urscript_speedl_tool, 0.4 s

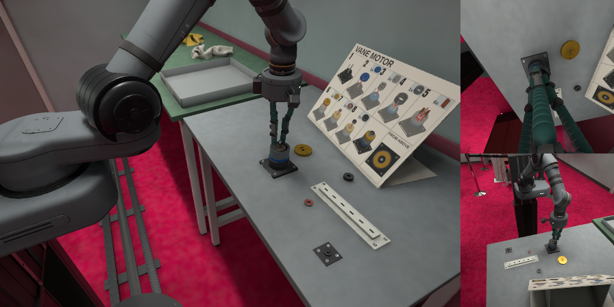R 116 439 651, 0 100 0, 59 0 80, 18. Base. Camera 535, -3 60 80, 100 5 0

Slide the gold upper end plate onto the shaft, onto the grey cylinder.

speedl(in_tool([0.000, 0.000, -0.024, 0.00, 0.00, 0.00]), a=5)
rq_move(220)
set_base([0.000, 0.000, 0.000])
